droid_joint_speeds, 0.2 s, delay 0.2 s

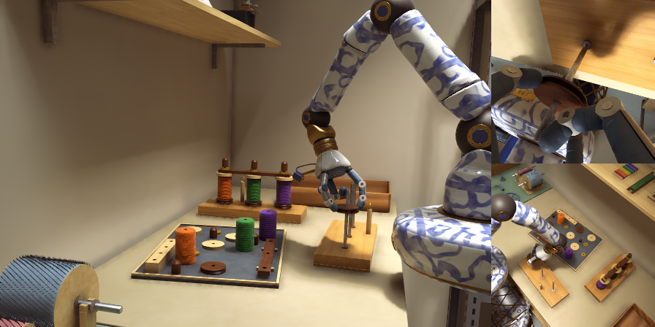R joints 20 33 -8 114 14 65 81, 342 -99 910, -37 37 -85, -51 -85 -14, 49, tips 0 -42 140, -18 -10 99, -28 19 147. Torso joints 552. Base. Camera 258 1121 1189, 27 -95 -14, -96 -27 2

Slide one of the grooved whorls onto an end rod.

[0.04, 0.34, 0.03, -0.05, 0.07, -0.28, -0.10, 0.76, 0.000, 0.000, 0.000, 0.000, 0.000, 0.000, 0.000, 0.000, 0.000, 0.000, 0.000, 0.000, 0.00]
